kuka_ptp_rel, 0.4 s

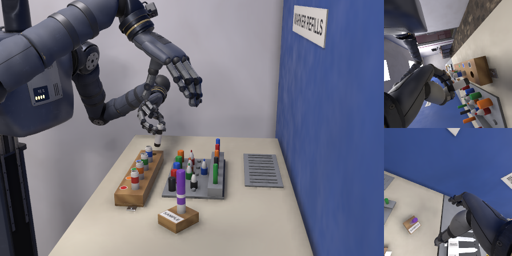R joints 97 34 -67 98 -114 98 -123, 580 -131 324, 0 0 -100, 100 0 0, 96, tips 15 -12 123, 21 106 124, 4 106 125, -13 107 122, -28 104 102. L joints -20 33 29 132 106 -83 -123, 353 230 119, 73 -47 -49, 51 86 -7, 17, tips 15 -31 125, 24 -63 126, 7 -62 125, -10 -41 60, -21 -41 54. Torso joints 701. Base. Camera 945 -867 517, -38 87 -31, 92 39 -1

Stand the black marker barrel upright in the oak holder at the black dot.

L: PTP_REL {A1 -2.90, A2 -4.71, A3 -0.73, A4 0.57, A5 0.17, A6 -1.47, A7 -12.11}
L: GRIP(1.6)
